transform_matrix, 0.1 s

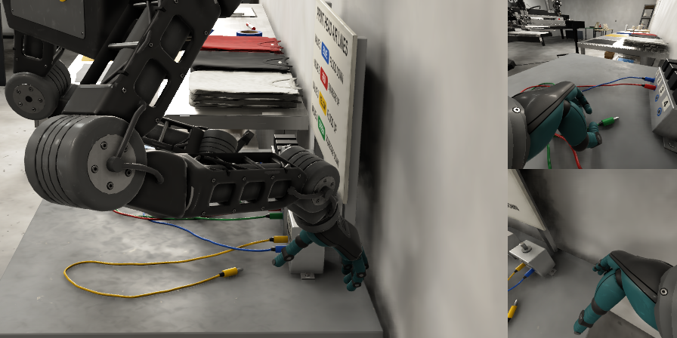R 241 -212 102, -3 53 -85, 90 -36 -26, 96, tips 15 -12 123, 21 106 124, 4 106 125, -13 107 122. L 402 269 25, 55 8 -83, 15 -99 1, 10, tips 17 -29 106, 18 -65 108, 6 -43 74, -10 -40 66. Base. Camera -558 -1109 666, 57 76 -32, 80 -60 2
right matrix: 0.444 0.896 -0.030 0.241 0.766 -0.362 0.532 -0.212 0.465 -0.259 -0.846 0.102; gripper: 0.096; thumb: 0.015 -0.012 0.123; index: 0.021 0.106 0.124; middle: 0.004 0.106 0.125; ring: -0.013 0.107 0.122
left matrix: 0.821 0.151 0.551 0.402 0.132 -0.988 0.075 0.269 0.556 0.011 -0.831 0.025; gripper: 0.010; thumb: 0.017 -0.029 0.106; index: 0.018 -0.065 0.108; middle: 0.006 -0.043 0.074; ring: -0.010 -0.040 0.066
base: 0.000 0.000 0.000

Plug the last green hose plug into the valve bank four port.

right matrix: 0.444 0.896 -0.030 0.241 0.766 -0.361 0.532 -0.211 0.466 -0.259 -0.846 0.102
left matrix: 0.818 0.169 0.550 0.411 0.146 -0.986 0.085 0.270 0.556 0.011 -0.831 0.021; thumb: 0.017 -0.030 0.106; index: 0.017 -0.065 0.108; middle: 0.006 -0.044 0.073; ring: -0.010 -0.041 0.066
